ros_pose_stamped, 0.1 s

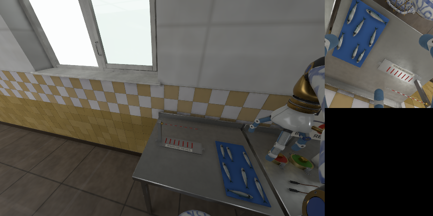R 371 -137 1265, 0 0 -100, -3 100 0, 127, tips 0 -72 147, 62 36 147, -62 36 147. Base. Camera 26 174 1578, 81 21 -54, 25 -97 0
pose: {position: {x: 0.3708, y: -0.1365, z: 1.2645}, orientation: {x: 0.015, y: -1.000, z: 0.000, w: 0.001}}
gripper: {position: 0.1272}
thumb: {thumb_x: 0.0000, thumb_y: -0.0718, thumb_z: 0.1469}
index: {index_x: 0.0620, index_y: 0.0357, index_z: 0.1471}
middle: {middle_x: -0.0620, middle_y: 0.0357, middle_z: 0.1471}
base: {forward: 0.0000, left: 0.0000, turn_left: 0.000}

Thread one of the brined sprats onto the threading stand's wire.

pose: {position: {x: 0.3701, y: -0.1377, z: 1.2333}, orientation: {x: 0.037, y: -0.999, z: 0.000, w: 0.001}}
gripper: {position: 0.1111}
thumb: {thumb_x: 0.0000, thumb_y: -0.0648, thumb_z: 0.1469}
index: {index_x: 0.0530, index_y: 0.0307, index_z: 0.1471}
middle: {middle_x: -0.0530, middle_y: 0.0307, middle_z: 0.1471}
base: {forward: 0.0001, left: 0.0000, turn_left: 0.000}
